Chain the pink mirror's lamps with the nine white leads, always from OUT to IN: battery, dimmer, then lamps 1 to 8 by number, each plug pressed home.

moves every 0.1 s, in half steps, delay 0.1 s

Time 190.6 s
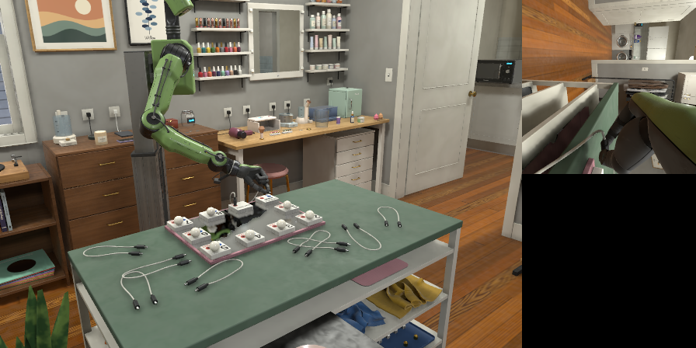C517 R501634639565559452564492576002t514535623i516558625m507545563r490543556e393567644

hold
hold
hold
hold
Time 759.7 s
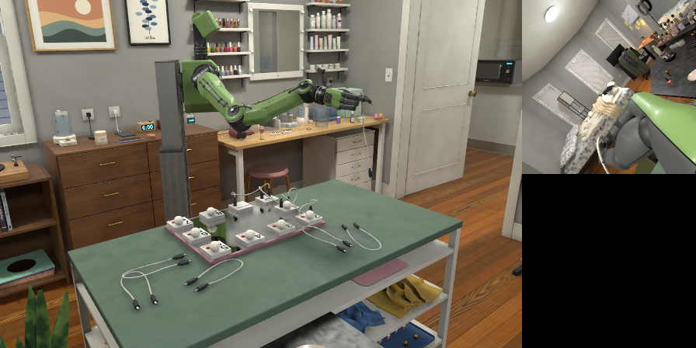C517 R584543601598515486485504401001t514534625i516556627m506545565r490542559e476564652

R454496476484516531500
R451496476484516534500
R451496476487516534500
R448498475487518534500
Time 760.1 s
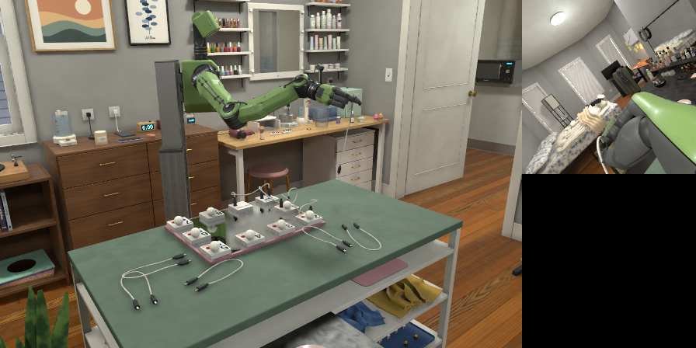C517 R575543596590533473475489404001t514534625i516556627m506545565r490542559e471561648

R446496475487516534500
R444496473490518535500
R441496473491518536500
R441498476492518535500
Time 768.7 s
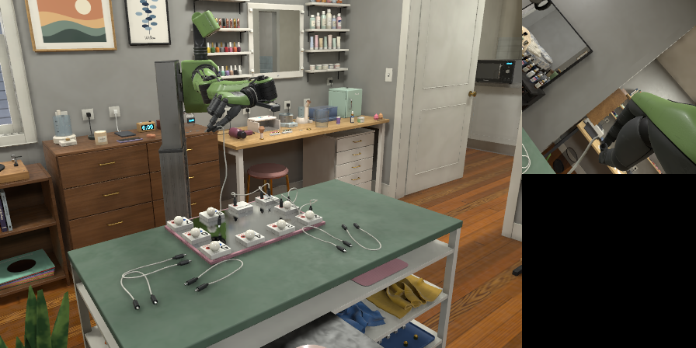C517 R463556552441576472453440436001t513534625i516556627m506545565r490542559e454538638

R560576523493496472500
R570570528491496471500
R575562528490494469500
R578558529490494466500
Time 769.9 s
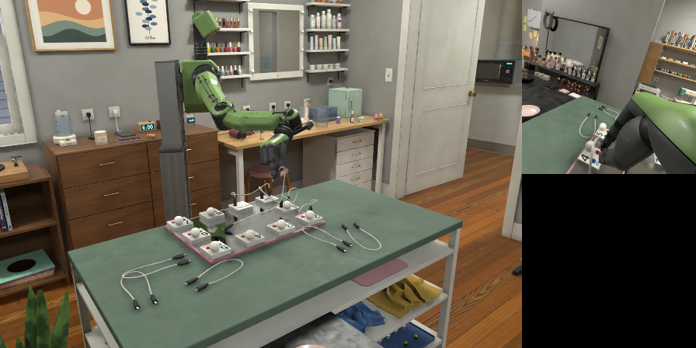C517 R509595566503588452428469438001t513534625i516556627m506545565r490542559e463562646

R563556520495492463500
R555564519495494463500
R545570520499496464500
R532562517500496472500t502511497
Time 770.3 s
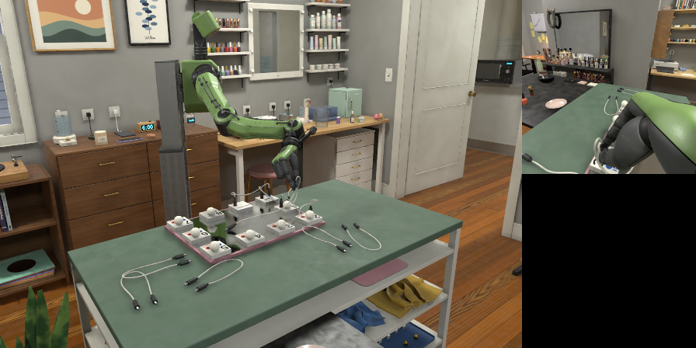C517 R523607570528581449425486435001t513534625i516556627m506545565r490542559e465569649

R523546512501496479500
R511524507501498489500
hold
R501500502
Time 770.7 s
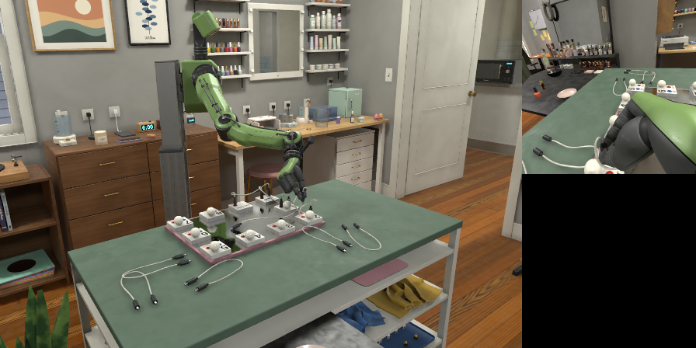C517 R529616573541576450425497434001t513534625i516556627m506545565r490542559e465573652

hold
hold
hold
hold
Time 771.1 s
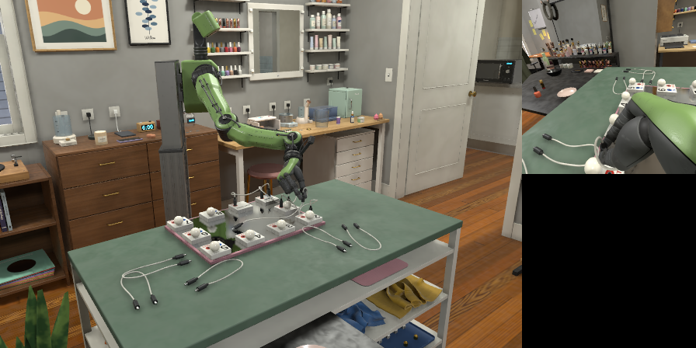C517 R529617573542576450425498434001t513534625i516556627m506545565r490542559e465573652

hold
hold
hold
hold
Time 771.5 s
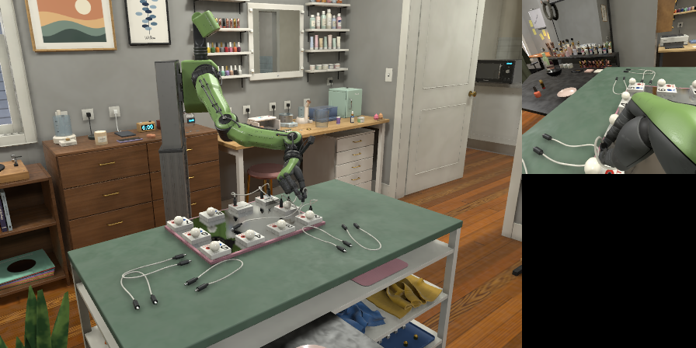C517 R529617573542576450425498434001t513534625i516556627m506545565r490542559e465573652

hold
hold
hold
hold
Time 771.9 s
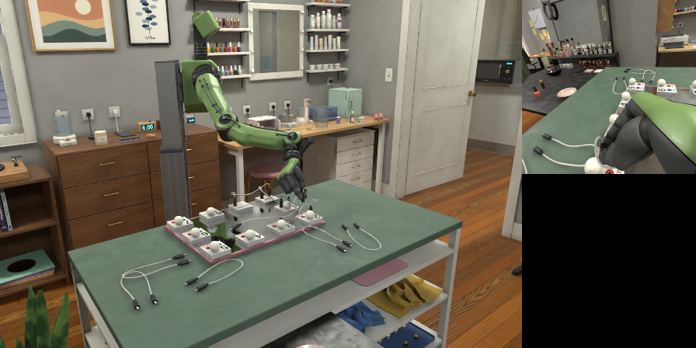C517 R529617573542576450425498434001t513534625i516556627m506545565r490542559e465573652

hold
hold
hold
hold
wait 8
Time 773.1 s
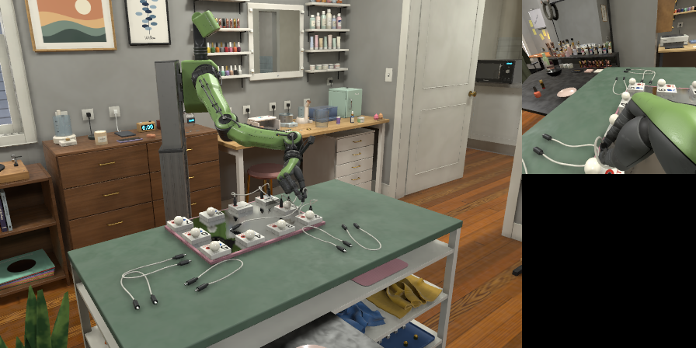C517 R529617573542576450425498434001t513534625i516556627m506545565r490542559e465573652

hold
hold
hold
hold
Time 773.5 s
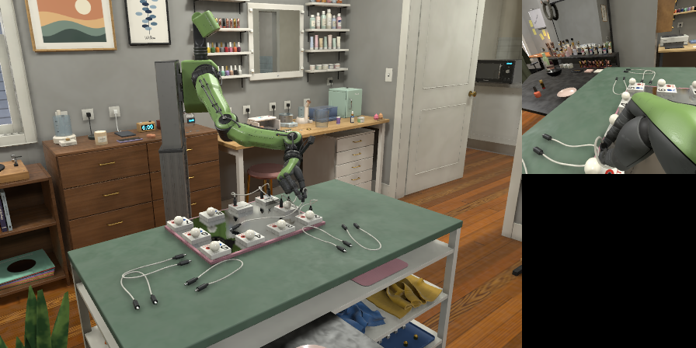C517 R529617573542576450425498434001t513534625i516556627m506545565r490542559e465573652

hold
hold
R500520500504500499500
R502538499509500498500
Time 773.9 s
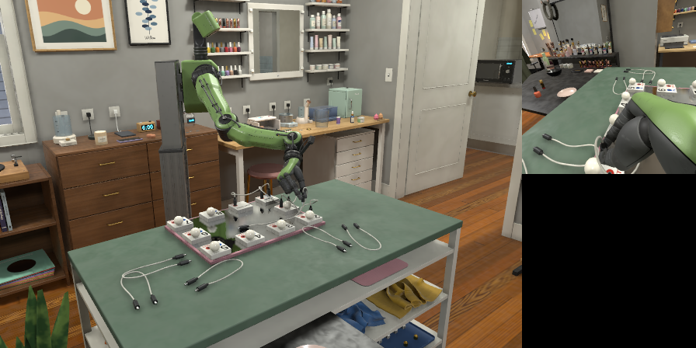C517 R529617573542576450425498434001t513534625i516556627m506545565r490542559e465573652

R502546499509498498500
R502538499504494499500
R498528501500492500500
R497518500
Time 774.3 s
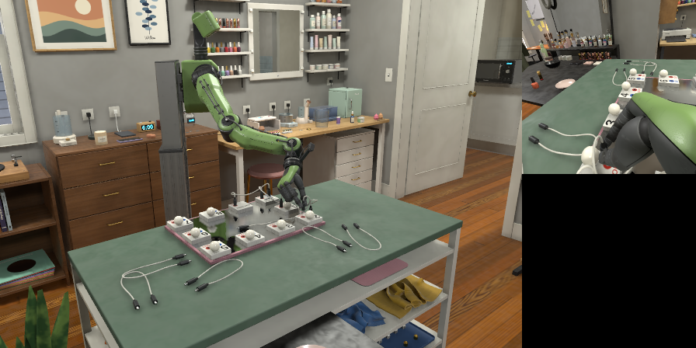C517 R529625573543578455426502433001t513534625i516556627m506545565r490542559e468575654

R499510498500496500500
hold
R501500502
hold
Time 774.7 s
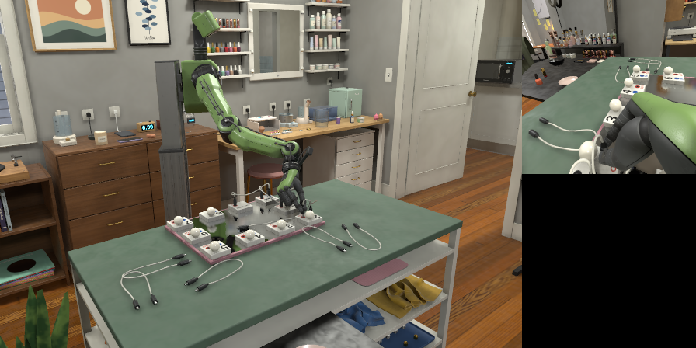C517 R529627573544578456428502430001t513534625i516556627m506545565r490542559e467576654

hold
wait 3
R498502501
hold
R498504501
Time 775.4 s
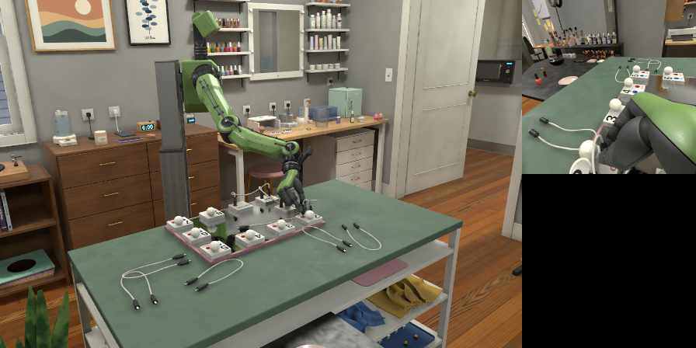C517 R529628573544578456428501430001t513534625i516556627m506545565r490542559e467576654

R500504500500498500500
R500504500
hold
hold
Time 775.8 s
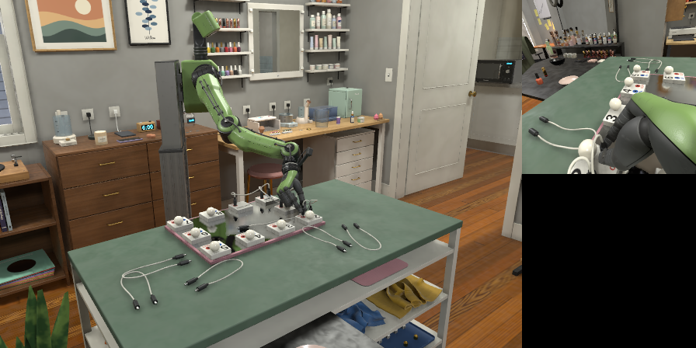C517 R529628573545578456429501430001t514534625i516556627m506545565r490542559e467576654

R500504500500498500500t502512497i502488496
R500506500r500501499
R500506500500498500500t502515496i503486495m500500499r500501498
R500508500t502517495i503484495m500500498
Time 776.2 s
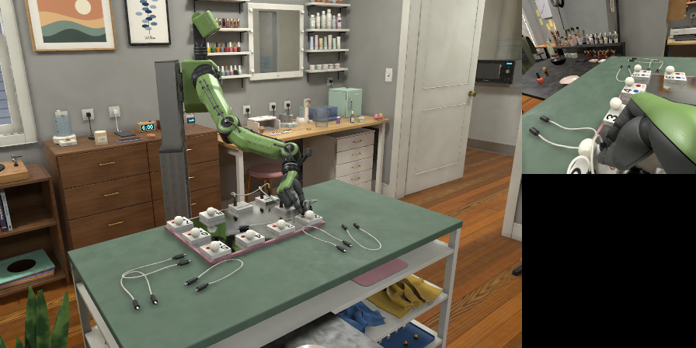C517 R529628573545578456429501429001t514534625i516555626m506545565r490542558e467576654

Rt501519494i502483494
Rt501520493i502480492r500500499
Rt502521493i504479492m500500499
Rt502522492i503478491
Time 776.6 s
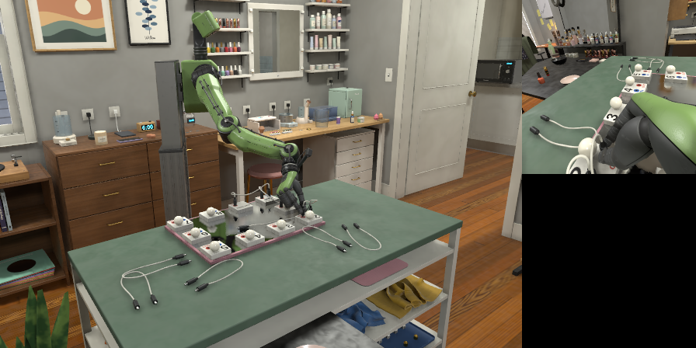C517 R529629573546578457430502429000t514535625i517555627m506545563r490543557e467576655

hold
hold
R500506500
R498508501500498500500
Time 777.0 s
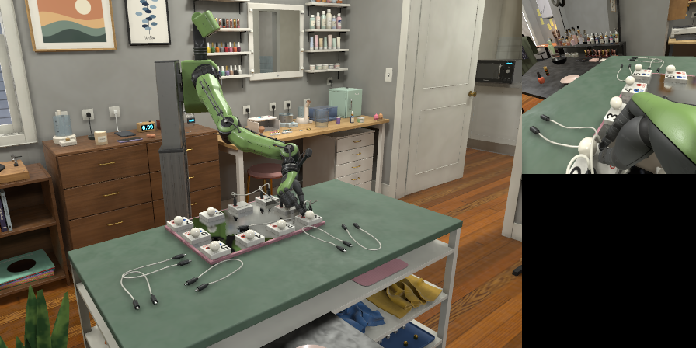C517 R529629573546578457430502429000t514535625i519555627m506545563r490543556e467577655

R497510500
R497512500
hold
hold
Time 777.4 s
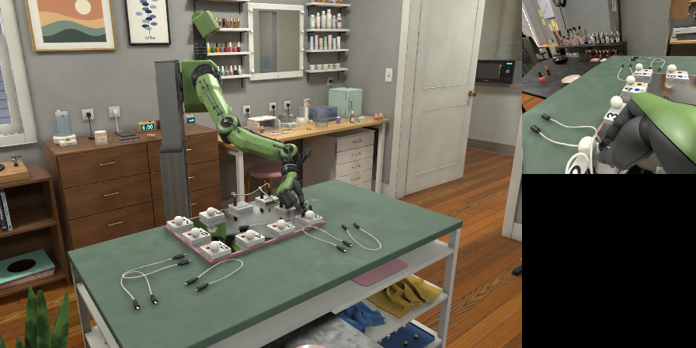C517 R529629573546577457430502428000t514535625i519555627m506545563r490543556e467577655

hold
R497510500t503522492
R496510501
hold
hold
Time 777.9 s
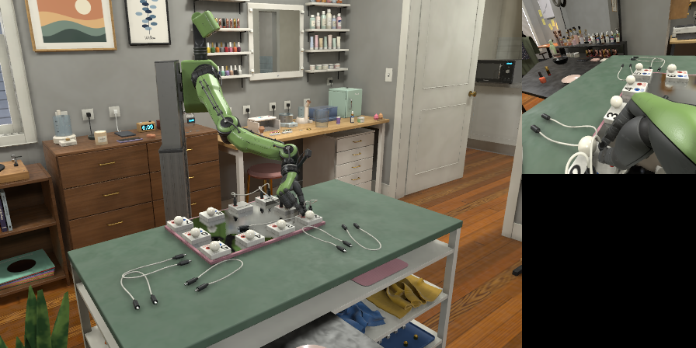C517 R529630573546577457430502428000t514535625i519555627m506545563r490543556e466577655

R497506497
R497504497t503517495i500483493
Rt501506498i500494498
Rt500499500i501501500
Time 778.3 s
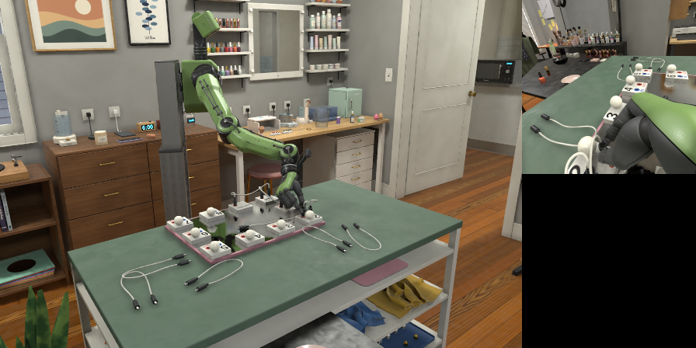C517 R529629573546577457430501428000t514535625i518555627m506545563r490543556e466577655

Rt500498500i502502500
Rt500497500i501503500
Rt500496500i500504500
Rt500493499i498509499m500499505r500499504
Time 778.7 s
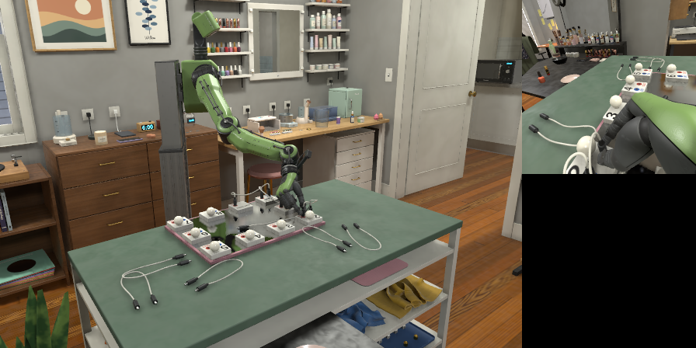C517 R529630573546578457430501428004t514532625i519558627m506545563r490543556e466577655

Rt500497499i497507499m500498507r500499505
Rt500500499i497504499m500499508r500499505
Ri498500500m500500506r500499505
R500498500i499499500m500500502r500499505
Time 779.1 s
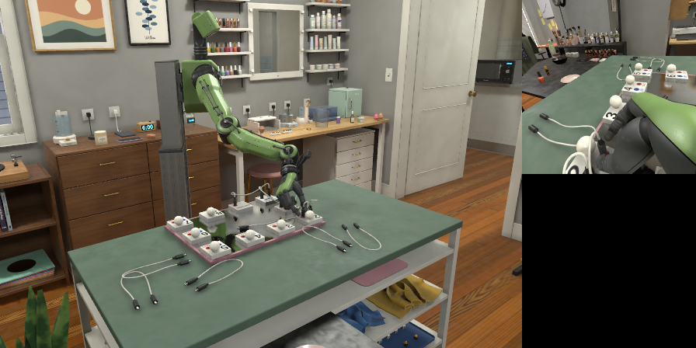C517 R529630573546578457430501428011t514528624i516565626m506543570r490541561e466577655

R503494497m500500502
R505492496m500501502
R505494496m500501502
hold
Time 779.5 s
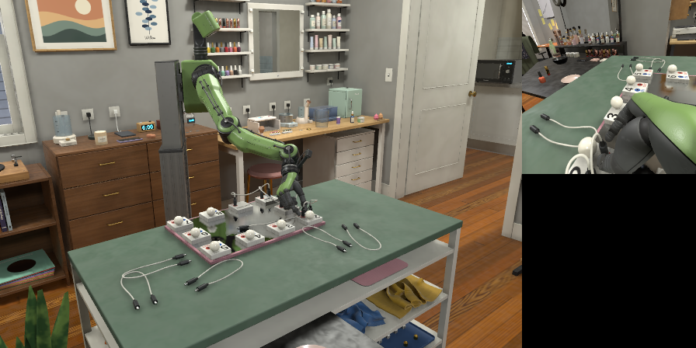C517 R529629572546578457430501428010t514529624i515565626m507543573r490540566e467577655

R500498500
hold
Rt500503500i500497499
R501500502500498500500t501505499i501493498
R503502503t500502500i500496500
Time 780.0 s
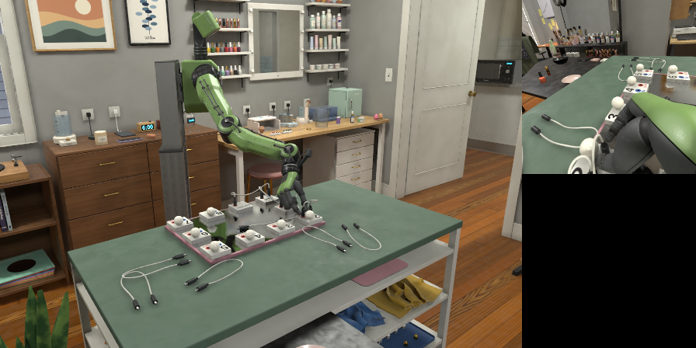C517 R530629572546578457430502428008t515530624i515563625m507544574r490540566e467576655

Rt500503501i500497501
Rt500502501i500498501
Rt500504500i501495500
Rt500506500i501494500
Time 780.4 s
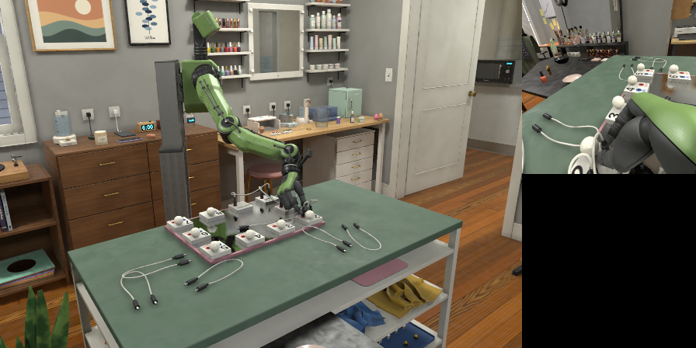C517 R530629572546578458431502428003t515533625i516559626m507544574r490540566e467576655

Rt501505499i501495499
Rt501512496i502488495m500500498r500500498
Rt502519492i503482491m500500497r500500497
Rt502521492i503480491m500500497
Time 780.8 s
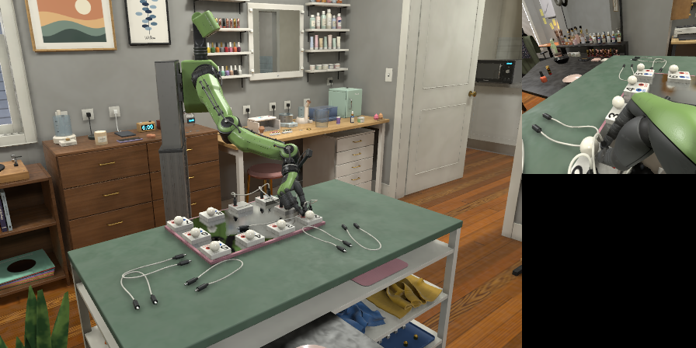C517 R530629572546578458431502428000t515535625i516557626m507544573r490541565e467576655

Rt502521492m500500497r500500497
Rm500500497r500500497
Ri504480492m500500497
Rm500500497r500500497
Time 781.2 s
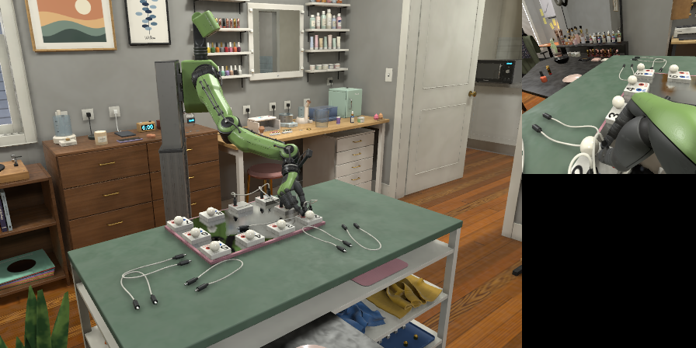C517 R530629573546578458431502428000t515536624i516557625m507544569r490541561e467576655

R500500500
R500502500500498500500m500500497r500501497
hold
R498504501m500500497
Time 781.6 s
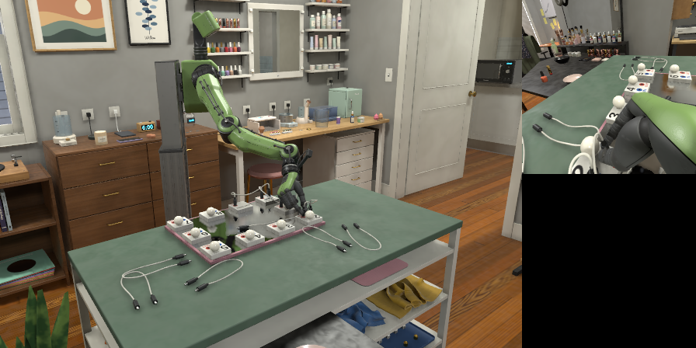C517 R530629572547578458432502427000t515536624i516557626m507544566r490541557e467576655

Rr500501499
R500506500500498500500
hold
hold
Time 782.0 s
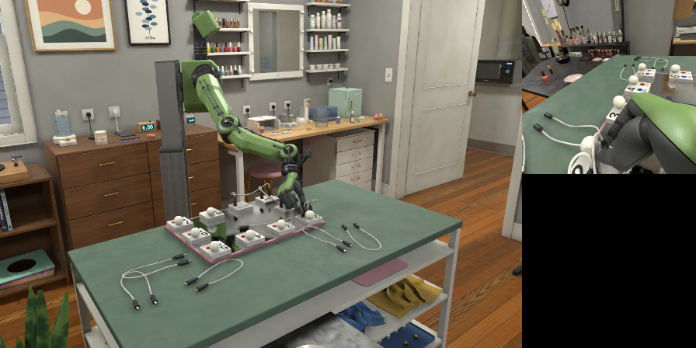C517 R530630572547577458432502427000t515536624i516557626m507544564r490542556e467577655

R498508501t503522491i504478490m500501499r500501499
R497510503t503523491i504477490
R497512503
R497512503t502523491
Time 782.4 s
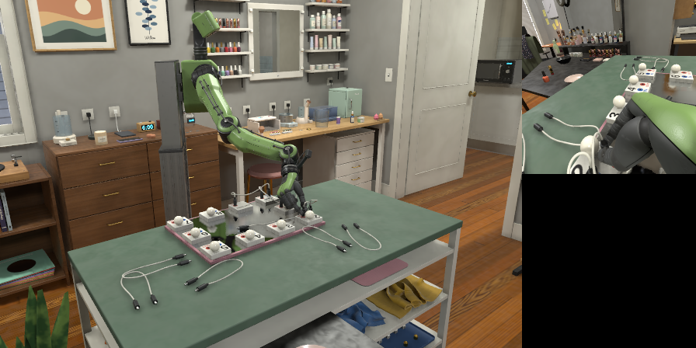C517 R530630573547577458432501426000t516536624i516557626m507545563r490543555e467577655

hold
R498512501
hold
hold
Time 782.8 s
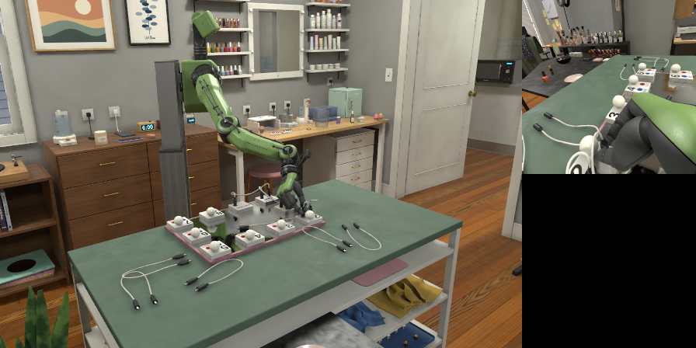C517 R530630573548577458432502426000t516536624i516556626m507545563r490543555e467577655

R500514503t502526489i505475488
R498516504501498502500i505474487
R497518503
R497518503
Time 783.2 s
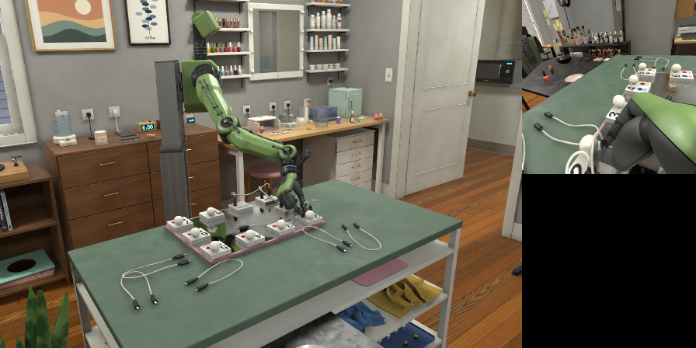C517 R530630573548577458433501426000t516536624i516556625m507545563r490543555e466577655

hold
R500518503
hold
hold
